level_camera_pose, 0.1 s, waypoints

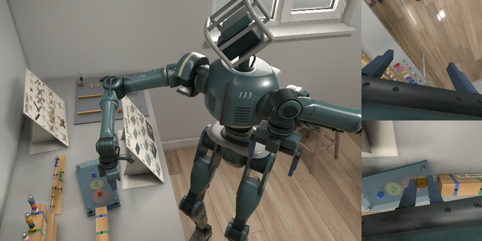R -251 1027 861, 0 100 0, 39 0 -92, 23. L 269 683 660, 0 100 0, 84 0 -54, 110. Base. Camera 1932, 1 63 78, 100 -2 0
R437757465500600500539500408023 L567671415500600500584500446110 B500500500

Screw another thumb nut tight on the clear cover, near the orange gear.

R438769464500600499549499413000 B500499500
